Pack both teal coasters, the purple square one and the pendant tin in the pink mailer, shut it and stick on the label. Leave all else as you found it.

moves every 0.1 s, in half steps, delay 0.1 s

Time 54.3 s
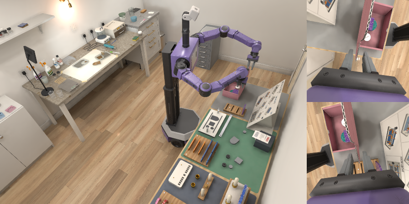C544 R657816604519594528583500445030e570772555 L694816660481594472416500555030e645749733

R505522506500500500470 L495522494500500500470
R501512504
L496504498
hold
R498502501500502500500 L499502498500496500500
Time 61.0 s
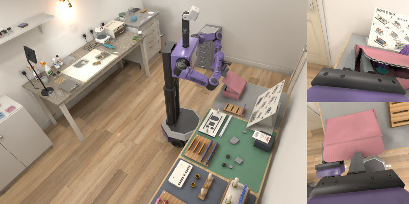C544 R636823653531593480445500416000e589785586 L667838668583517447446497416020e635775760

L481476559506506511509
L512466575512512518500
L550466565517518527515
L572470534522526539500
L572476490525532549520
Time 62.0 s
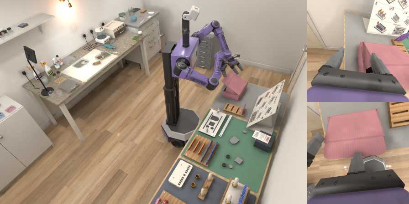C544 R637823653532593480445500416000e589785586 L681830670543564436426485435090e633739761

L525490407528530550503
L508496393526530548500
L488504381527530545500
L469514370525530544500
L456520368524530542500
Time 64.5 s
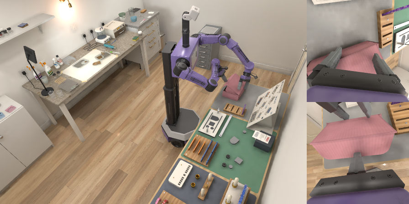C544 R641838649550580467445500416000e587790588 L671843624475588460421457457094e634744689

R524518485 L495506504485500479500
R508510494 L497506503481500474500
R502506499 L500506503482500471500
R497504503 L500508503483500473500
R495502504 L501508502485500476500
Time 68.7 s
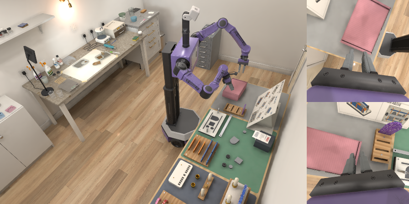C544 R645832609544584468481474405022e570784560 L678829664479590462413500549027e637725722

R487492348462468508504 L495528475502530499500
R488492350462470508500
R491492350464470506500e417472446
R495492352464470506500e415476453
R501492349464470506504e420480462
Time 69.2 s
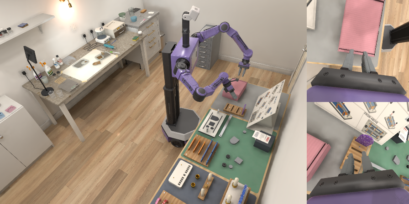C544 R643831582548577458501452412026e558777549 L677833661475591466420500560027e639729718

R506492350465470505500e425476468
R509492350465472505500e430480475
R511490352467472504500e434482479
R513490352467472504500e443484484
R515492351467472504500e451488488
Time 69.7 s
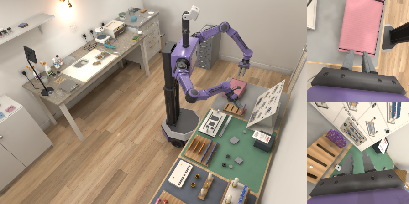C544 R645829548555567451522431431030e540773542 L677833661475591466420500560027e639729718

R516492352468472505500e462490492
R516492352468474505500
R517492354468474505500
R518496358470474504500
R519506368471476503500
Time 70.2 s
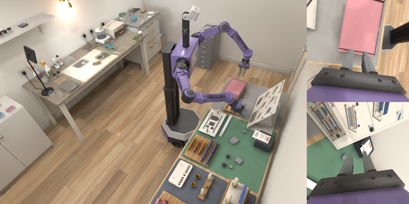C544 R648828518562558448536419453030e534771540 L677833661475591466420500560027e639729718

R520526388477480503500
R523548411481484502500
R524572441
R523582465e541546518
R519570485
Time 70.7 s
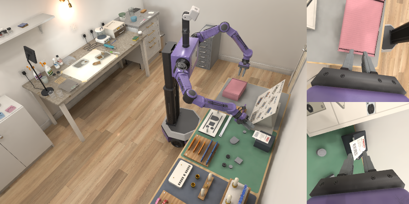C544 R653837500567553448542415468030e540775542 L677833661475591466420500560027e639729718

R512548495
hold
hold
R501502502
hold
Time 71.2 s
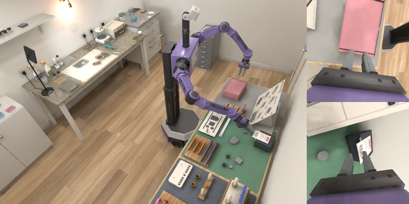C544 R654843500567553448542415467030e542779544 L677833661475591466420500560027e639729718

hold
hold
R508502491
R517504483
R525506474500502500500
R528504474500502500482
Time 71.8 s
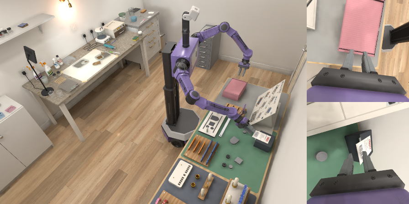C544 R656843498567553448542415467030e546779545 L677833661475591466420500560027e639729718

R520496481
R512488490
R503486497
hold
hold
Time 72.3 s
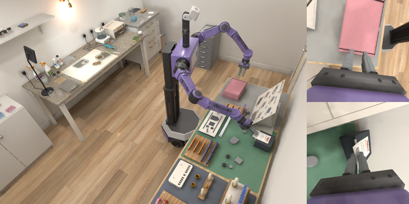C544 R659843495566553447541415467012e549779546 L677833661475591466420500560027e639729718

R500500500500500500488
hold
hold
hold
hold
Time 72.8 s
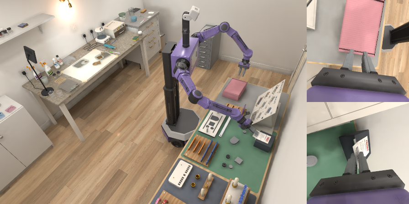C544 R659842495566553447541415467012e549779546 L677833661475591466420500560027e639729718

hold
hold
hold
R498506501
R503490497
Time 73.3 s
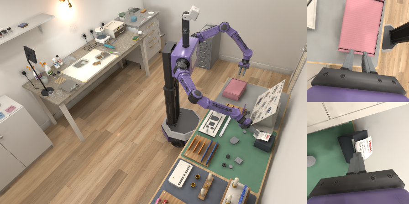C544 R659841495567552447540414468000e549779546 L677833662475591466420500560027e639729718

R508470494
R512450490
R515436490
R512430493
R506424495
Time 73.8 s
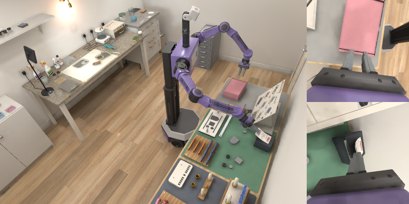C544 R661832493566553447541415467000e549774544 L677833661475591466420500560027e639729718

R500416497
R497416500
R497436503
hold
hold
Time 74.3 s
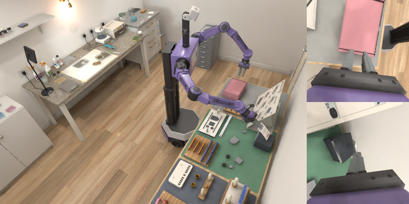C544 R661819493566553447541415467000e546768543 L677833661475591466420500560027e639729718

hold
hold
R500500500
R494496505
R470480530500496500500e454496488
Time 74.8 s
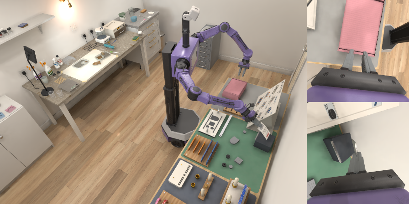C544 R661818493566553447541415467000e546767542 L677833661475591466420500560027e639729718

R442462555500490500500
R417446578500486500500
R405440586500484500500
R404440591500484500500
R411444593500484500500
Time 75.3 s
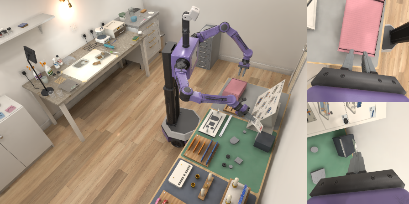C544 R648810505570553452543415470000e531764539 L677833661475591466420500560027e639729718

R425452598500480500500
R436460602500476500500
R451470607500472500500
R463480613500468500500
R479490620501464502500
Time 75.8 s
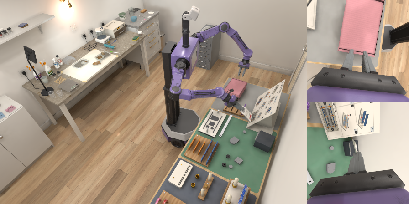C544 R633800527577552464548415478000e508761541 L677833661475591466420500560027e639729718

R493500624501460502500
R508510630501454502500
R518518635500452500500
R530524641500448500500
R535528644500446500500
